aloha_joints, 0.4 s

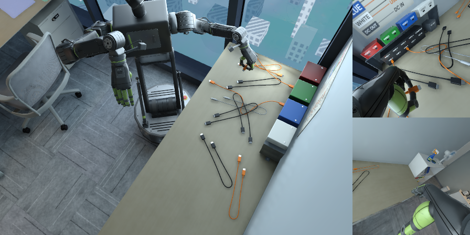R joints 123 19 -77 79 -96 101 -121, 501 -49 525, 0 0 -100, 100 0 0, 96, tips 15 -12 123, 21 106 124, 4 106 125, -13 107 122, -28 104 102. L joints -38 17 71 121 52 -77 2, 151 570 80, 6 -9 -99, -74 -67 2, 5, tips 19 -31 108, 18 -57 110, 7 -45 63, -10 -42 56, -22 -42 51. Torso joints 475. Base. Camera 1150 161 1526, -45 -3 -89, 10 99 -8
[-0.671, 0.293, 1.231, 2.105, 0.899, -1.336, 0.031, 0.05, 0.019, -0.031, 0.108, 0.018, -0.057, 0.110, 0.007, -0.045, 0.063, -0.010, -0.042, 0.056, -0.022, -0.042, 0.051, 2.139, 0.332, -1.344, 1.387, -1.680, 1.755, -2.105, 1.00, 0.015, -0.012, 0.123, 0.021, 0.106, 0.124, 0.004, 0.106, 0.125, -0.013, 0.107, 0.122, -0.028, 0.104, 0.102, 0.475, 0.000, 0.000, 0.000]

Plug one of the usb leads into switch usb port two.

[-0.507, 0.378, 1.096, 2.125, 0.461, -1.493, 0.457, 0.00, 0.019, -0.048, 0.097, 0.023, -0.035, 0.094, 0.007, -0.045, 0.063, -0.010, -0.042, 0.057, -0.022, -0.042, 0.051, 2.139, 0.332, -1.344, 1.386, -1.680, 1.755, -2.106, 1.00, 0.015, -0.012, 0.123, 0.021, 0.106, 0.124, 0.004, 0.106, 0.125, -0.013, 0.107, 0.122, -0.028, 0.104, 0.102, 0.475, 0.000, 0.000, 0.000]
